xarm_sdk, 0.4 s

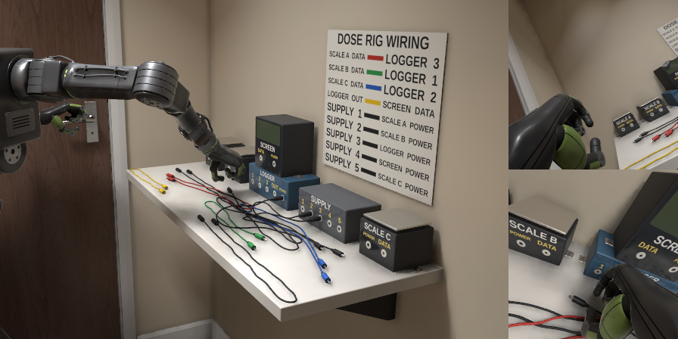R 365 -578 38, 21 8 -97, 55 -83 5, 9, tips 17 29 106, 17 65 108, 7 43 74, -10 40 66, -21 39 60. L 408 -64 169, 40 -71 -59, -42 43 -80, 9, tips 18 -30 106, 17 -65 108, 6 -43 74, -10 -40 66, -22 -39 60. Base. Camera -1178 -1131 504, 93 28 -25, 29 -96 1
right.set_servo_cartesian([364.7, -578.4, 38.1, 177.2, -12.7, 34.0])
right.set_gripper_position(83)
right.move_thumb(17.4, 29.4, 106.2)
right.move_index(17.5, 64.5, 108.0)
right.move_middle(6.6, 43.1, 74.2)
right.move_ring(-9.6, 39.9, 66.1)
right.move_little(-21.4, 38.8, 59.8)
left.set_servo_cartesian([408.4, -64.1, 168.6, -126.2, -7.2, -145.3])
left.set_gripper_position(81)
left.move_thumb(17.6, -29.8, 106.1)
left.move_index(17.5, -64.6, 108.0)
left.move_middle(6.2, -43.4, 74.1)
left.move_ring(-9.8, -40.0, 66.1)
left.move_little(-21.6, -39.3, 59.5)
base.move(0.0, 0.0, 0.0)

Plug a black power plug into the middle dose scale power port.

right.set_servo_cartesian([382.1, -582.0, 3.1, 177.4, -12.8, 31.9])
right.set_gripper_position(84)
right.move_thumb(17.4, 29.1, 106.1)
right.move_index(17.2, 64.1, 107.9)
right.move_middle(6.5, 43.7, 73.7)
right.move_ring(-9.6, 40.0, 65.5)
right.move_little(-21.0, 39.3, 59.4)
left.set_servo_cartesian([408.9, -64.3, 168.5, -126.2, -7.1, -145.3])
left.move_thumb(17.6, -29.9, 105.8)
left.move_index(17.3, -64.6, 107.2)
left.move_middle(6.1, -43.4, 73.8)
left.move_ring(-9.8, -40.4, 65.9)
left.move_little(-21.4, -39.3, 59.5)
